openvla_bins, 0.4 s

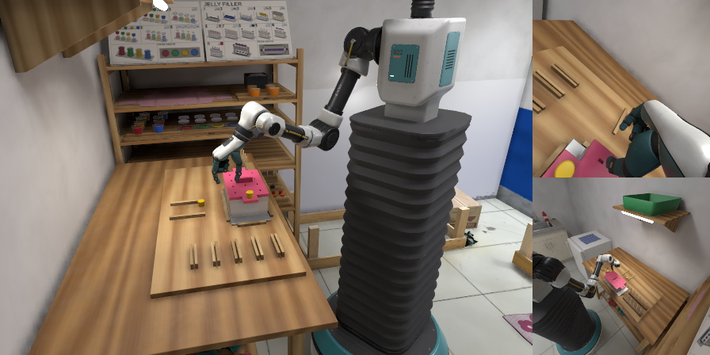R -126 4 1189, 2 92 39, -95 14 -27, 29, tips 15 16 125, 15 77 125, 7 44 74, -10 40 66, -22 39 59. Base. Camera 630, -2 -92 -39

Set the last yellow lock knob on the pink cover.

72 110 169 128 172 147 78 128 128 128 128 128 128 128 128 128 128 128 128 128 128 128 128 128 128
